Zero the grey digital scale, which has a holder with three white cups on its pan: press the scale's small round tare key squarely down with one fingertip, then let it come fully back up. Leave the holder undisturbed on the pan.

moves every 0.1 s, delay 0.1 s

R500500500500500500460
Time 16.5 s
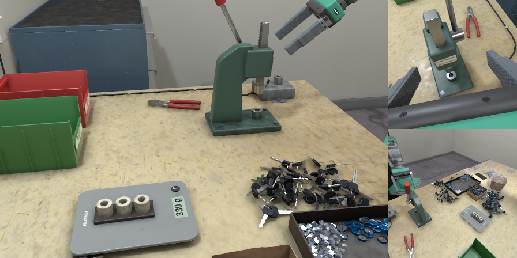C529 R560562477427569505501494600110e702517467

R502499495502498499460
R505496488505494497460
R507494479507490496500
R507493471510487495460
R506494465512485496460
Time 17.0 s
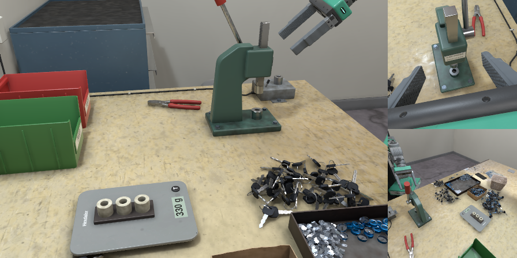C529 R562560471430571503490486598089e703517469

R504497464512485497460
R502499464511485499460
R498501463512484500460
R495504464512484501460
R492507464512484502460
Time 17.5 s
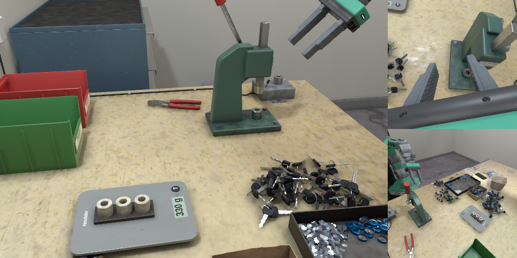C529 R563559451432573500463465586044e699516477

R490508466512484502460
R487510467512485503500
R485512468511485504500
R484512469511484505500
R482513472512485505500
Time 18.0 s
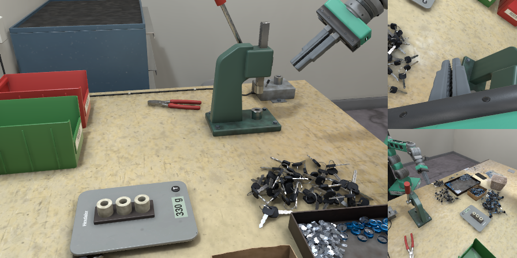C529 R557564434429570496444446563000e689514477

R481515473512485505500
R480516474512485506500
R479515475512485506500
R478517476512486506500
R477517478512486506500
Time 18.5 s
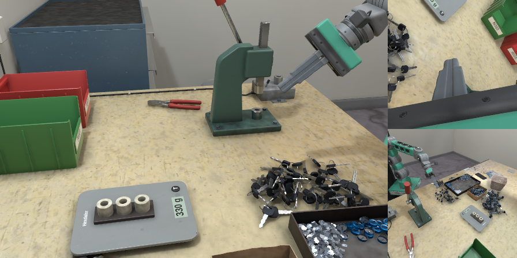C529 R546573420424565491436430532000e678513471

R476518480513486506500
R475519481513486506500
R474518482513486506500
R474517483513486506500
R472519484513486505500
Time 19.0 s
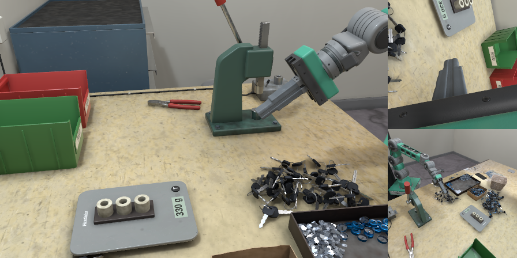C529 R533582409421560487440420497000e665514462

R472519486513486505500
R471519487513487506500
R471518489513487506500
R473516491512488505500
R478512495510491504500
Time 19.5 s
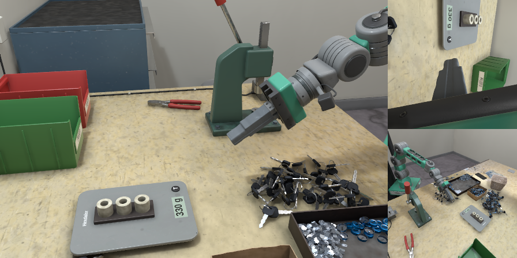C529 R518592402420557482452420463000e651519454

R486507498506494503500
R493502499
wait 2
R500500501
hold
R497501499
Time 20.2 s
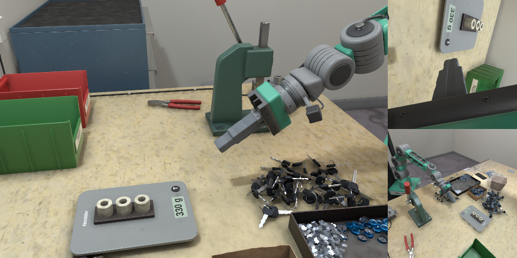C529 R513595401419556480458422454000e645522452

R483506495500498500500
R468512491500496500500
R459518488500494500500
R458519487500494500500
R464521488500494500500
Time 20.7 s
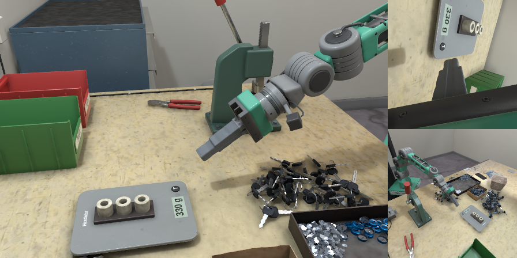C529 R501599397421556476459422452000e635528449

R471521491499495501500
R483519495
R492516498
R498511499
R500509499
